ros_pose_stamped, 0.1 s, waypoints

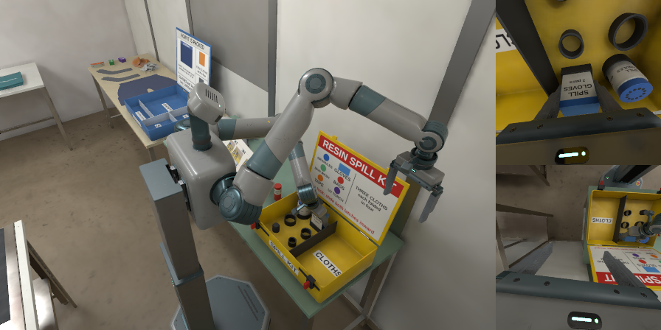R 540 -480 1346, 0 0 -100, 0 100 0, 128. L 538 -129 930, 42 4 -91, -9 100 0, 69. Base. Camera -215 -876 2094, 35 70 -63, 88 -48 -4
right_pose: {position: {x: 0.5402, y: -0.4802, z: 1.3458}, orientation: {x: 0.000, y: -1.000, z: 0.000, w: 0.001}}
right_gripper: {position: 0.1280}
left_pose: {position: {x: 0.5380, y: -0.1293, z: 0.9295}, orientation: {x: -0.044, y: 0.976, z: 0.010, w: 0.214}}
left_gripper: {position: 0.0695}
base: {forward: 0.0000, left: 0.0000, turn_left: 0.000}

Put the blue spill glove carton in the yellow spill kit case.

right_pose: {position: {x: 0.5410, y: -0.4800, z: 1.3453}, orientation: {x: 0.000, y: -1.000, z: 0.000, w: 0.001}}
left_pose: {position: {x: 0.5382, y: -0.1290, z: 0.9187}, orientation: {x: -0.048, y: 0.974, z: 0.010, w: 0.219}}
left_gripper: {position: 0.0668}
base: {forward: 0.0006, left: 0.0004, turn_left: 0.000}
